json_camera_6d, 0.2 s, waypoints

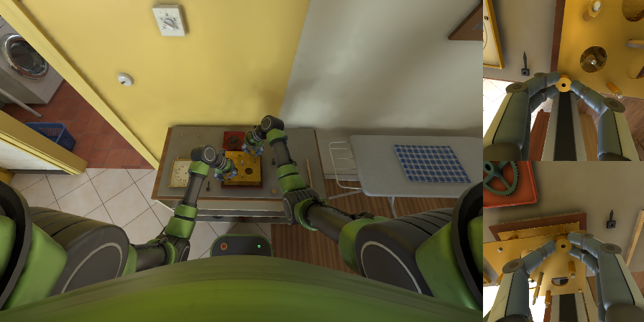R 60 -46 961, 2 46 89, 100 4 -4, 17, tips 0 -19 145, 12 15 146, -12 14 146. L -76 76 898, -1 45 89, 100 -3 3, 16, tips 0 19 144, 12 -14 145, -12 -14 145. Base. Head 0 63. Camera 953, 0 -45 -89
{"right": {"position": [0.060, -0.046, 0.961], "rotation": [0.056, -0.887, 0.459, 0.998, 0.042, -0.039], "gripper": 0.017, "thumb": [0.000, -0.019, 0.145], "index": [0.012, 0.015, 0.146], "middle": [-0.012, 0.014, 0.146]}, "left": {"position": [-0.076, 0.076, 0.898], "rotation": [-0.043, -0.892, 0.450, 0.999, -0.031, 0.032], "gripper": 0.016, "thumb": [0.000, 0.019, 0.144], "index": [0.012, -0.014, 0.145], "middle": [-0.012, -0.014, 0.145]}, "base": [0.000, 0.000, 0.000], "head": [0.001, 1.099]}

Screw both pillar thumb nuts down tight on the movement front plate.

{"right": {"position": [0.060, -0.047, 0.960], "rotation": [0.590, -0.718, 0.368, 0.807, 0.524, -0.272], "gripper": 0.002, "thumb": [0.000, -0.010, 0.142], "index": [0.012, 0.008, 0.144], "middle": [-0.012, 0.006, 0.144]}, "left": {"position": [-0.076, 0.076, 0.897], "rotation": [0.516, -0.762, 0.391, 0.857, 0.462, -0.231], "gripper": 0.001, "thumb": [0.000, 0.012, 0.142], "index": [0.012, -0.009, 0.143], "middle": [-0.012, -0.010, 0.144]}, "base": [0.000, 0.000, 0.000], "head": [0.002, 1.099]}
